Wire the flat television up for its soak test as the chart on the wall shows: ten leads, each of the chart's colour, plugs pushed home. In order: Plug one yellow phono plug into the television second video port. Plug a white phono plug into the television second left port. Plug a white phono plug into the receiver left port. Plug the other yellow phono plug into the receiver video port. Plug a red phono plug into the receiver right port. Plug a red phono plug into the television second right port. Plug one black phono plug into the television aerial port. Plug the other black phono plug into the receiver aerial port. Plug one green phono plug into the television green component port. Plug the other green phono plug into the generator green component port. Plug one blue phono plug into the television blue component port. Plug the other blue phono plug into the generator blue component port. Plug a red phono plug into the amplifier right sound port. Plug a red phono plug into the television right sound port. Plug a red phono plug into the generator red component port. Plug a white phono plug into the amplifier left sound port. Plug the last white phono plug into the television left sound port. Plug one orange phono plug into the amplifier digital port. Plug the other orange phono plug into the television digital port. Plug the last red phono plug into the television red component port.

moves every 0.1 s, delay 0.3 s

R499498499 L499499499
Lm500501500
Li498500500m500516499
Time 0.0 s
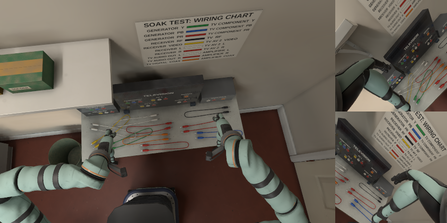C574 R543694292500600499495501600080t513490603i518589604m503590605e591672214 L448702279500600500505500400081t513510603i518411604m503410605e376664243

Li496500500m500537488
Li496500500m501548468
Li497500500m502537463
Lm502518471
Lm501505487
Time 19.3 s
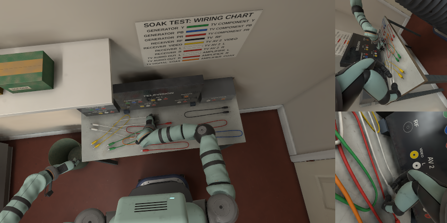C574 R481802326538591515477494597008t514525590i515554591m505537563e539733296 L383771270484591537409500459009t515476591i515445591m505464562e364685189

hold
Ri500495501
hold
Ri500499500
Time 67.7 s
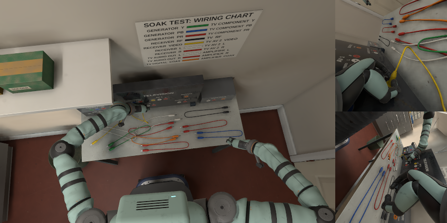C574 R581771295507591540402500518008t514525591i515554592m505537562e620688219 L464785342498591541400500495002t518470589i515449593m506463553e394720276

L489493483499488500500m500500505
L483499490499484499500t497504502m500500506
L478503493500482499500m499500505
L474504494500482500500m499500504
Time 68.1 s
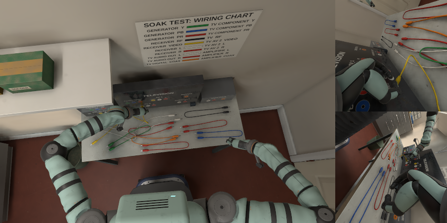C574 R581770295507591540402500518008t514525591i515554592m505537562e620688219 L462779336494591541401499487005t517473589i515447592m506463555e389712274

L469504493500482500500m500500503
L466505492500482500500m500500502
L464505492500482500500
L463506491500482500500
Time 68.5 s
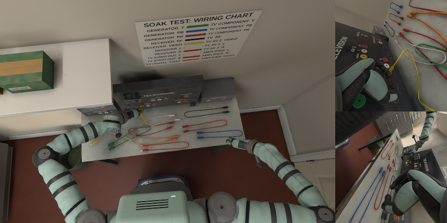C574 R581771295507591540402500518008t514525591i515554592m505537562e620688219 L449781333483591537409500458010t515476591i514445592m505463561e381712267

L462506491500483500500
L463506492500483500500e487503483
L463506492500482500500e489501485
L464505492500482500500
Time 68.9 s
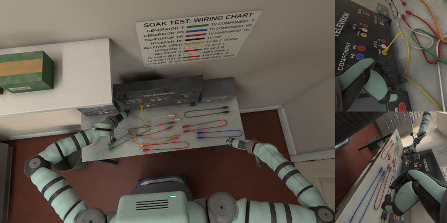C574 R581770295507591540402500518008t514525591i515554592m505537562e620688219 L435784329475591532422500438010t515476591i514445592m505464562e375715260

L466505492500482501500
L467504493500482501500
L470504493500482500500
L473504494500483500500
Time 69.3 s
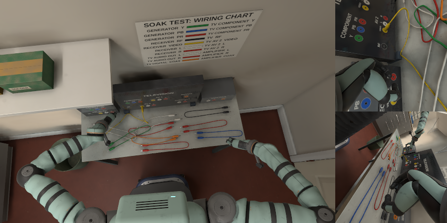C574 R581770295507591540402500518008t514525591i515554592m505537562e620688219 L418787326467591524442500419010t515476591i514445592m505464562e369716253

L476504494500484501500
L479502495500485501500
L485501496500487500500
L490500497500491500500
